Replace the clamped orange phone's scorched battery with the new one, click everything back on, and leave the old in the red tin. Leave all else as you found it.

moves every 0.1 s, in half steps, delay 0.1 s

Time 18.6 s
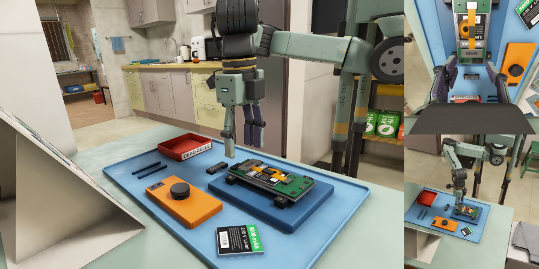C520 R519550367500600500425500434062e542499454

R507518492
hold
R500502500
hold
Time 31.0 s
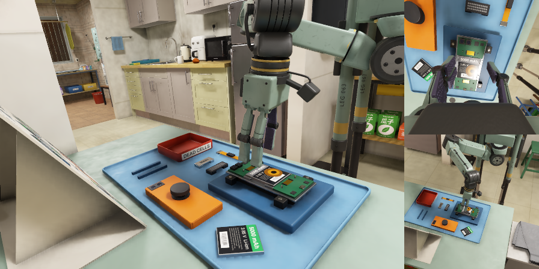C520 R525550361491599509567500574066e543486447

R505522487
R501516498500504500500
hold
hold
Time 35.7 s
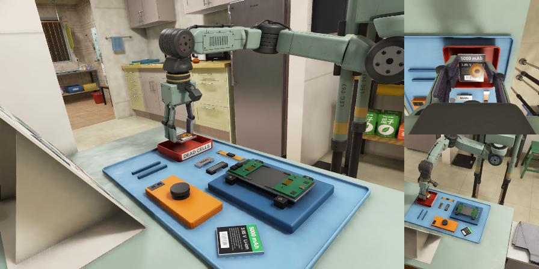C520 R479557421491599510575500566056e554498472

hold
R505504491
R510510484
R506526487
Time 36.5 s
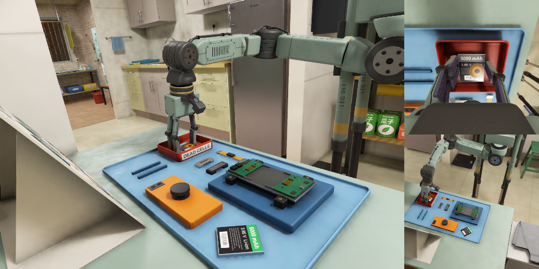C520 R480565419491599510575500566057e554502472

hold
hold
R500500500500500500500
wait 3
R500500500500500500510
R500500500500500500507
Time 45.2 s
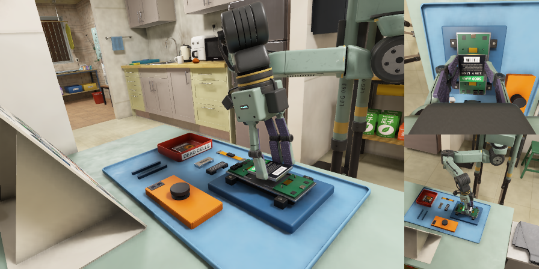C520 R528555356517598489425505434056e537518448

R500508500
R497504497
R494502494499500502500
R495502496496500505500
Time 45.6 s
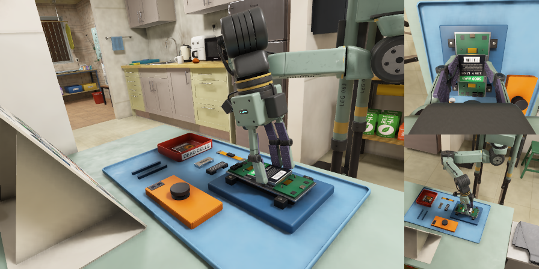C520 R528556355517598489425505434056e537518448

R497502501493500508500
R494502506e505500521
R490502511499500504500
R490506511504500506500
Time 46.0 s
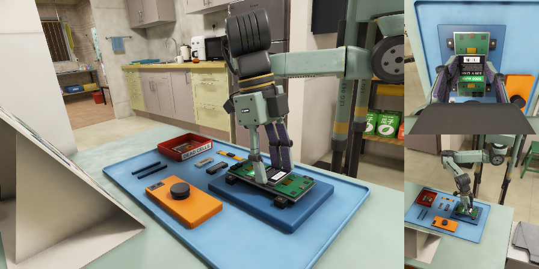C520 R528556356513598485425500434056e538519451

R494508506509500510500
R497512503
R497516503505500504500
R499516502
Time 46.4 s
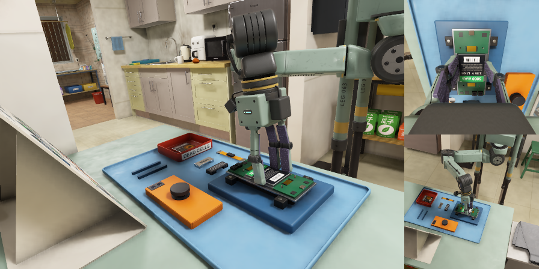C520 R528557356509599490425500434056e538517449

R500516500
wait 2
R500508500
R498502499500500500510
R498500499500500500509
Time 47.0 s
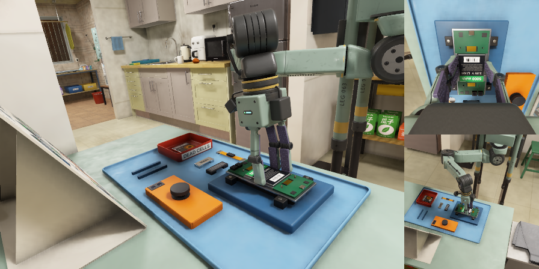C520 R528557356509599490425500434056e537517449

hold
hold
R502498501
R500486500
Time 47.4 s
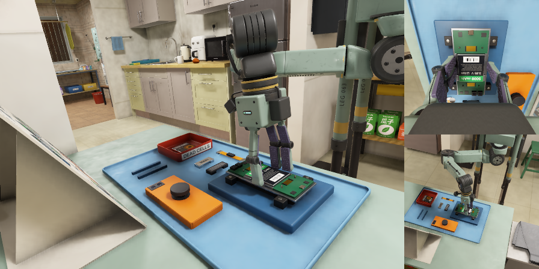C520 R528557356509599490425500434066e537517449

R499474502
R497462508500506500500e502472501
R495456515502516501468
R489464532503532503500
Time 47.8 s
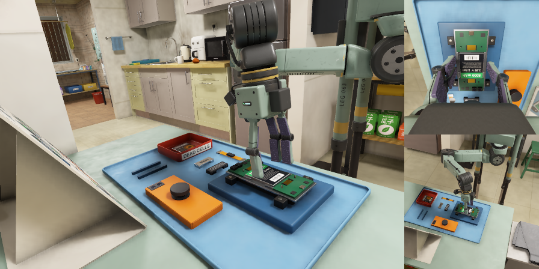C520 R527551357508599490423500436066e538512450

R483476549503550503500
R477486560504560501500e529476550
R477492562504564501500
R477498562506566500500
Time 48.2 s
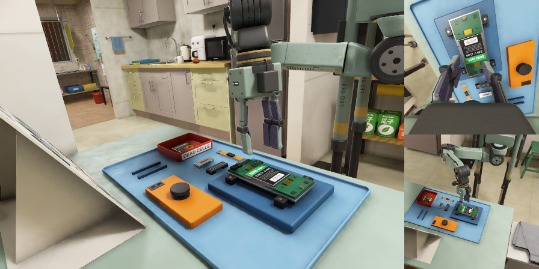C520 R523546368503599490405500469039e544508460

R478502562506564500500
R477506566506566500500e532486543
R478508564506566500500e531484538
R476512564505566498500e532484536
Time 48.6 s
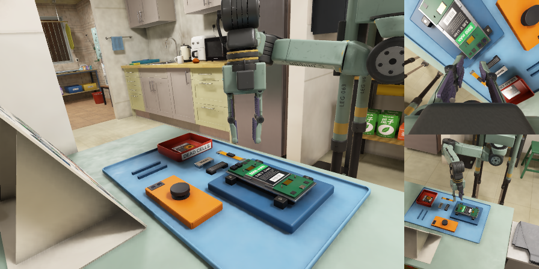C520 R518546381499600494402500518034e550505469

R476520564505566498500
R478528564505566498500
R480538559505562498500
R483548543503546497500
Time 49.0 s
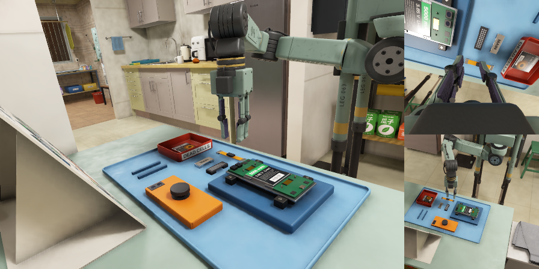C520 R513552395499600498422500563034e556505476

R491554525503526499500e509518511
R496544511502512501500e504512506
R499526504
hold
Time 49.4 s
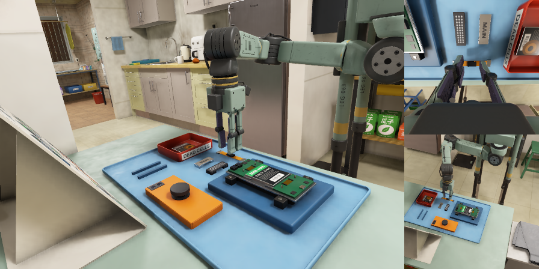C520 R511561400500600500435500576034e557509478

hold
R501500498
hold
hold
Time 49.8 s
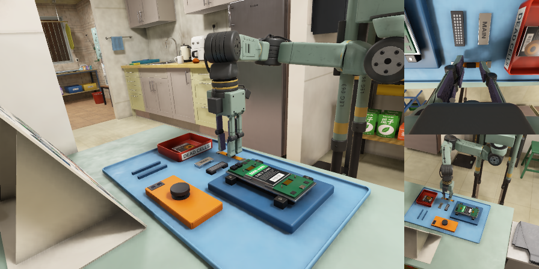C520 R511562400499600500435500576034e557509478

R502506501501498498500
R502514501501496498500
R500516500500496500500
R500514500
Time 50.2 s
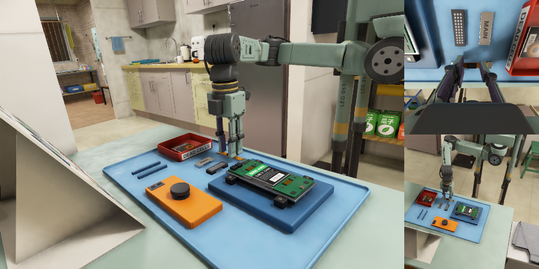C520 R512564400500600500433500574034e557510477

R500508500
hold
hold
R500500500500500500481
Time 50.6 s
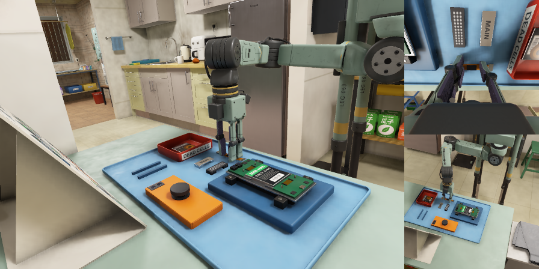C520 R511566400500600500433500574034e557511478

hold
hold
hold
hold
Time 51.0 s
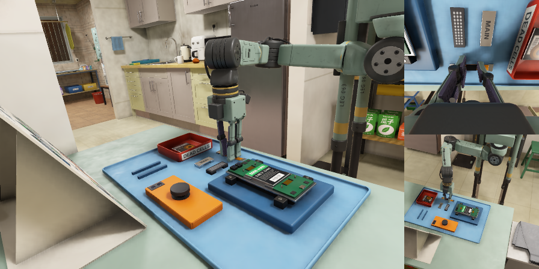C520 R511566400500600500433500574022e557511478

hold
hold
R500500500500500500490
hold
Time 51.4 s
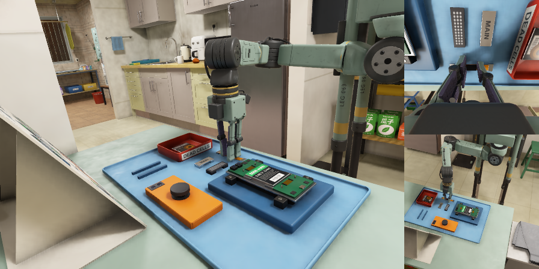C520 R511566400500600500433500574022e557511478

hold
hold
hold
R500488500
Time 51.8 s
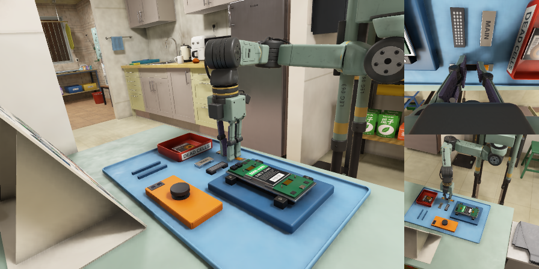C520 R511566400500600500433500574022e557511478

R501474496
R505452485
R511436468e484462478
R519434439e471454460
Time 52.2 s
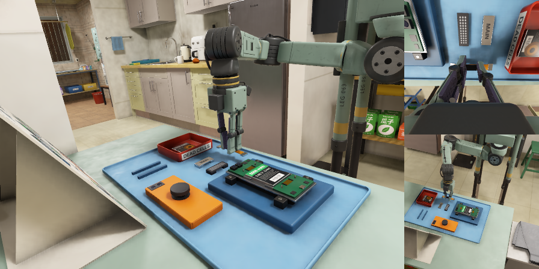C520 R513556396500600500433500574022e556506475

R526446414500502500500e458462443
R531464399e453468433
R532480395e453476427
R532492395498502499500e455484423
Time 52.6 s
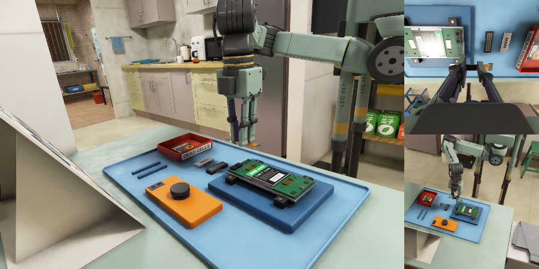C520 R519547376500600501433499575022e546498461

R531504399e459490422
R528516414e467498431
R520526437e476506447
R509526467
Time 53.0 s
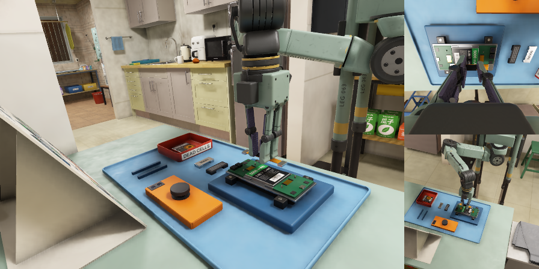C520 R525550357500600501434499575022e539497446

R503520491
hold
hold
hold
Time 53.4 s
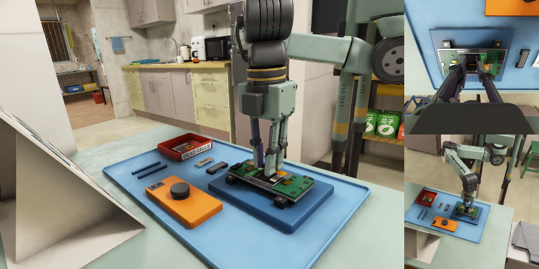C520 R526553356500600500434500575022e538499446

R500506500
R499510502
R499512502
R500514500
R500518500
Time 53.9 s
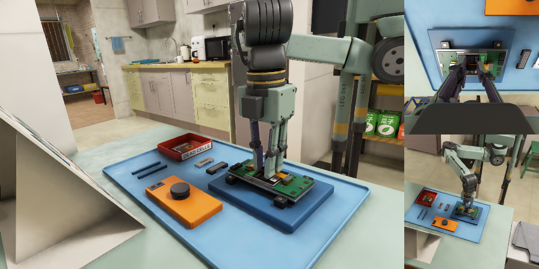C520 R526555356500600500434500575022e538500446

R500520500
R500526500
R500532500
R500534500
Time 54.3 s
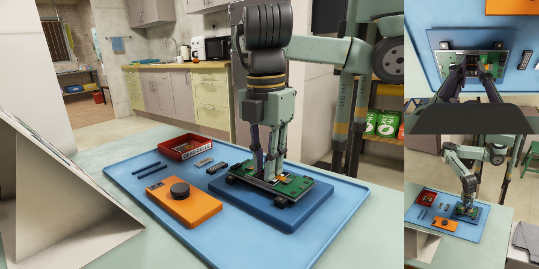C520 R525556356500600500434500575022e538501445

hold
hold
R500516500
R500500500e502492501
R500496500
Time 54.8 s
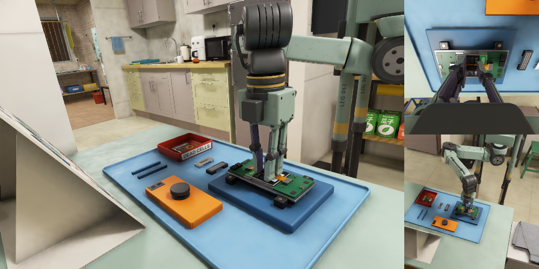C520 R525556356500600500434500575022e538500446

hold
hold
R500500500
hold
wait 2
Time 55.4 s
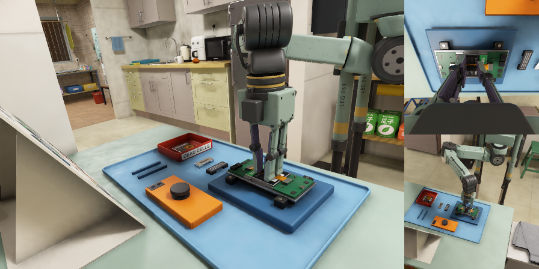C520 R525556356500600500434500575022e538500446

R500500500500500500510
hold
hold
hold
R500494500
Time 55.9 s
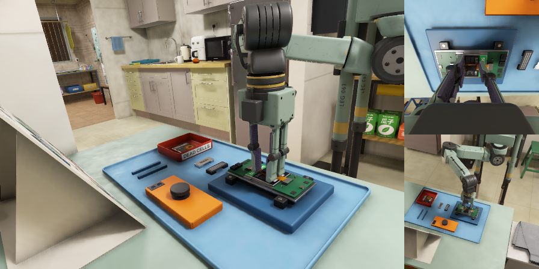C520 R525555356500600500434500575032e538500446

R499480502
R495470507500492500530
R482472521500474500500
R468476538500454500500
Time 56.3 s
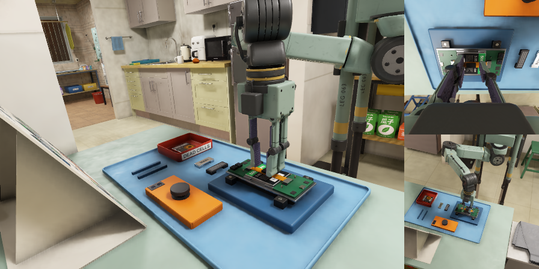C520 R525551357500600500431500572034e539499447

R460484550500442500500e512512532
R458490553502436501500e514514534
R456496555502432501500e514518534
R456500555500432500500e513516530
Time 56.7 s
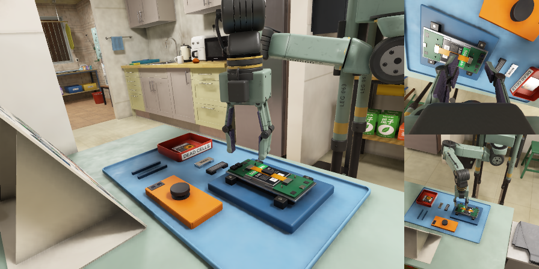C520 R516548368500600500406500535062e541502454

R456504555500432500500e517504531
R455508556500432500500e519490530
R453512556502432501500e518494527
R453518556502430501500e513512524
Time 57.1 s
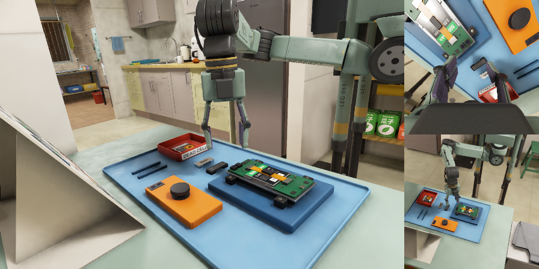C520 R506549380501600500401501486062e545502461

R455526556500430500500e509530522
R461534552500438500500e511528523
R470544538499452502500
R478548526501466503500
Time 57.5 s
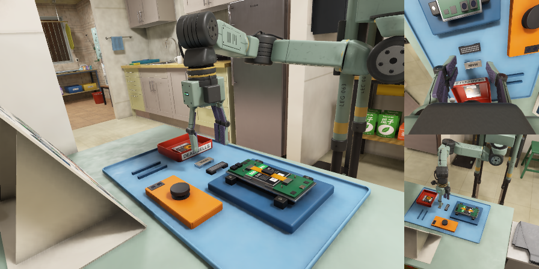C520 R498554390501600500416501445062e547507464

R490536511500484500500
R497522503500494500500
hold
hold
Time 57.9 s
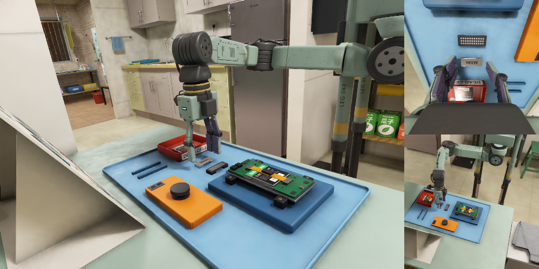C520 R495562394501600500426500433062e547512466

hold
R500508500
R500516500
R500518500
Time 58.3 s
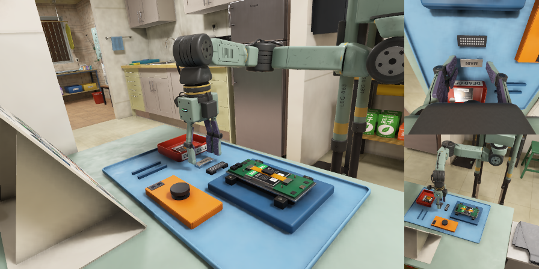C520 R495563394500600500426500433062e547513466

R500514500
R500510500
hold
hold
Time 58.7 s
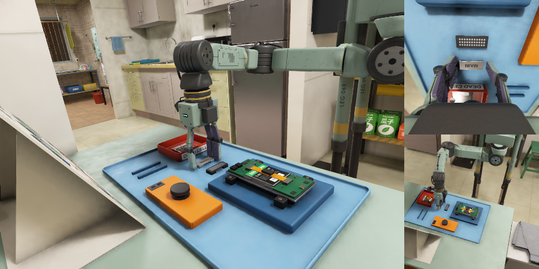C520 R495566394500600500426500433062e547514466

R500500500500500500481
hold
hold
hold
hold
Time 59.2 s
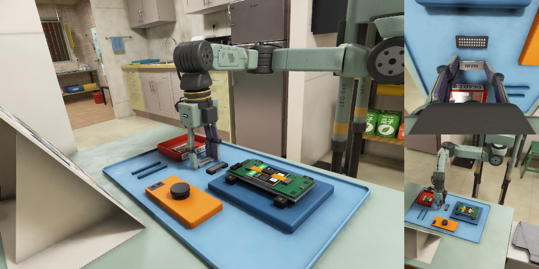C520 R495566394500600500426500433051e547514466

hold
hold
R500500500500500500490
hold
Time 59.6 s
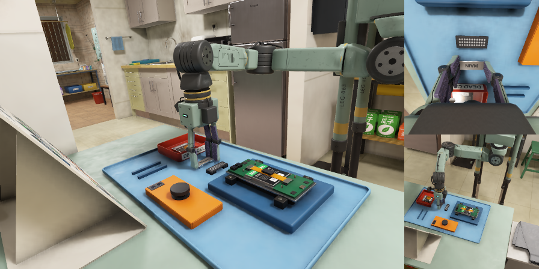C520 R495566394500600500426500433050e547514466

hold
hold
hold
R500490500
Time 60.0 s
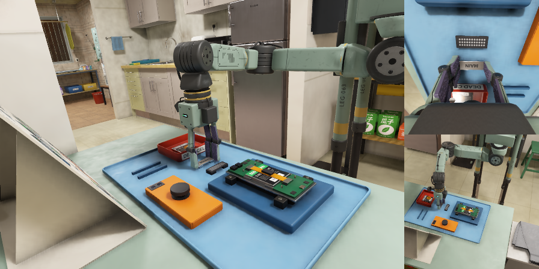C520 R495566394500600500426500433050e547514466

R501476498
R506456494e501472498
R514442484500502500500e498462493
R531436464
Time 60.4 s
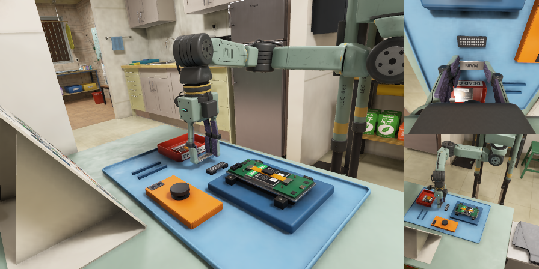C520 R496559393500600500426500433050e547509466

R549442443
R560458430e483474469
R563476427e482478466
R566492425501502498500e481486464
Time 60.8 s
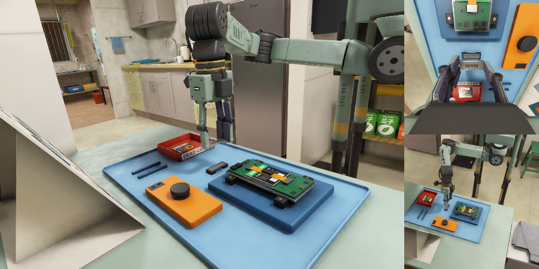C520 R506548380500600500425500433050e544503460

R563504429e480492461
R546518446
R530526464498500499500
R514526484
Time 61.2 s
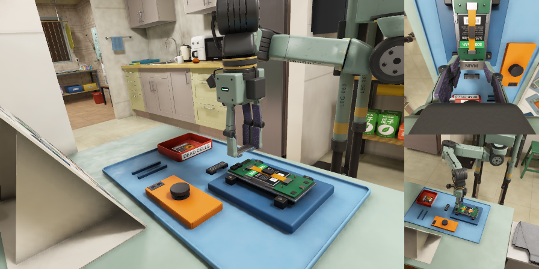C520 R518550367500600501425501434050e540503453

R504518495
hold
hold
hold
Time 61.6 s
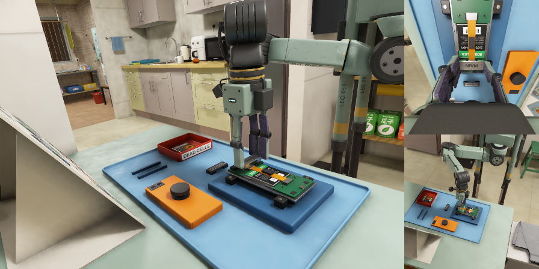C520 R519553366500600500425500434050e540505453

R500506500
R499510502
R499512502
R500514500
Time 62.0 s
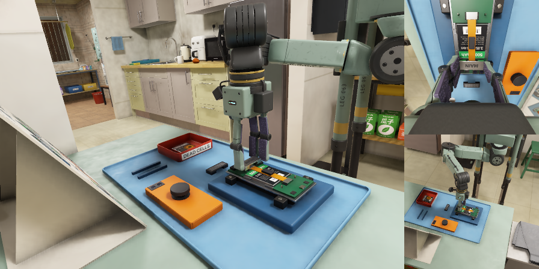C520 R519555366500600500425500434050e540506453

R500518500
R500520500
R500526500
R500532500
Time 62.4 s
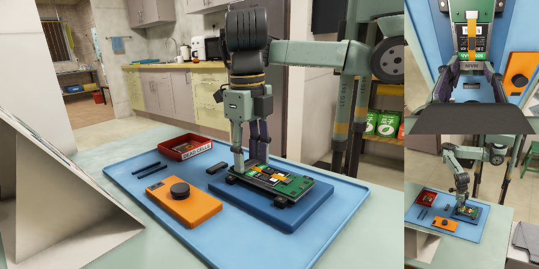C520 R519556366500600500425500434050e540507453

R500532500e501510504
Re500506500
R500532500
hold
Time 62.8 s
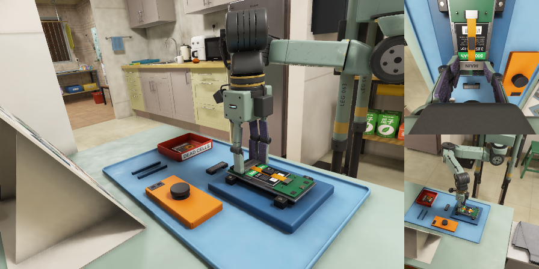C520 R519556366500600499425499434050e540506453

R500530500
R500514500
R500500500
R500498500
hold
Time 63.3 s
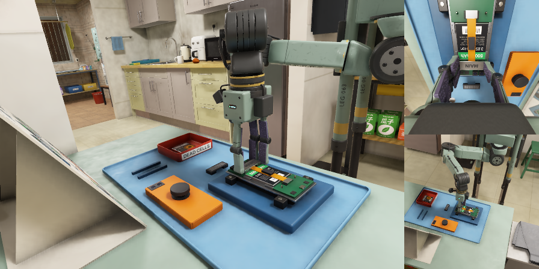C520 R519556366500600500425500434050e540506453

R500496500
hold
R500496500500500500510
hold
hold
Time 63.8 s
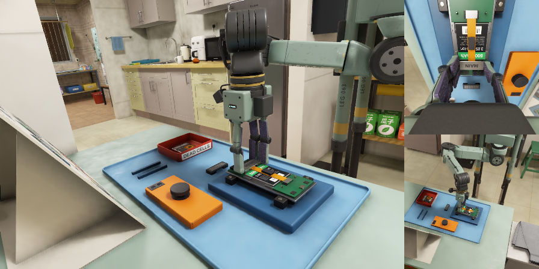C520 R519556366499600499425499434055e540506453

hold
R500500500
R499488502
R495476507501500498508
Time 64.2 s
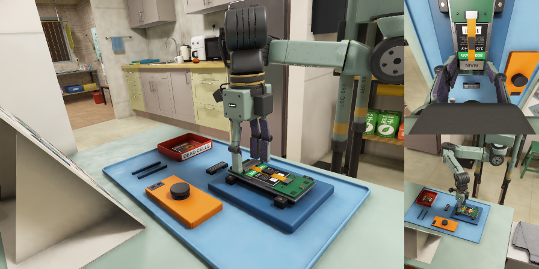C520 R519554366500600500425500434060e540506453

R476474528
R455482550500500500500e517490529
R440502570e524500542
R435522577e522518541
